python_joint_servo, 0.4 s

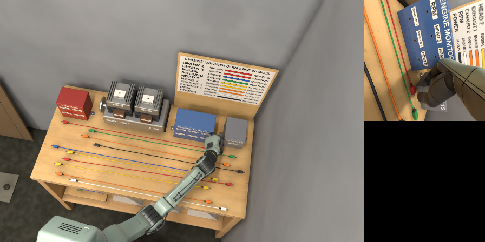R joints 28 31 71 20 -50 -72, 776 -325 48, 35 -51 -78, 89 45 10, 9, tips 20 36 149, 21 75 150, 8 52 90, -14 48 80. Torso joints 588. Base. Camera 36 -247 1746, 43 8 -90, 30 -95 6
arm.servo_j([0.495, 0.539, 1.245, 0.351, -0.873, -1.260])
arm.gripper.move(0.009)
arm.move_thumb(0.020, 0.036, 0.149)
arm.move_index(0.021, 0.075, 0.150)
arm.move_middle(0.008, 0.052, 0.090)
arm.move_ring(-0.014, 0.048, 0.080)
torso.move(0.588)
base.move(0.000, 0.000, 0.000)

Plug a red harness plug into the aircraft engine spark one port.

arm.servo_j([0.492, 0.539, 1.243, 0.349, -0.872, -1.257])
arm.move_thumb(0.020, 0.036, 0.148)
arm.move_index(0.021, 0.076, 0.150)
arm.move_middle(0.007, 0.052, 0.090)
arm.move_ring(-0.013, 0.048, 0.079)
